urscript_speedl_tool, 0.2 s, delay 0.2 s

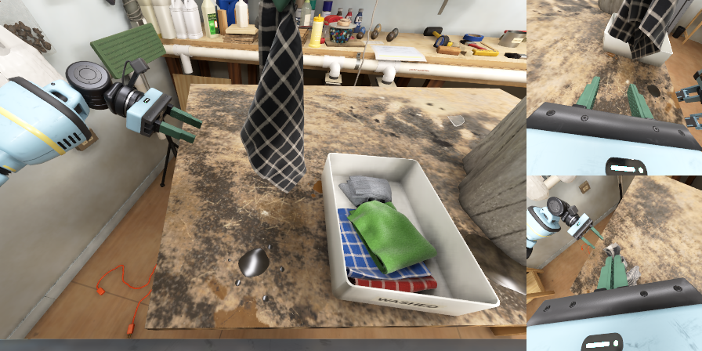R 29 31 353, -51 73 46, 67 0 74, 2. L -168 274 404, 88 47 -5, -6 0 -100, 50. Base. Head 0 47. Camera 482, 0 73 68, 100 0 0

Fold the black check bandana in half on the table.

speedl(in_tool([-0.022, -0.005, 0.016, 0.20, 0.02, -0.26]), a=5) # right
rq_move(253) # right
speedl(in_tool([0.006, 0.002, -0.001, -0.14, 0.00, 0.08]), a=5) # left
rq_move(140) # left
set_base([0.000, 0.000, 0.00])
set_head([0.00, 0.00])
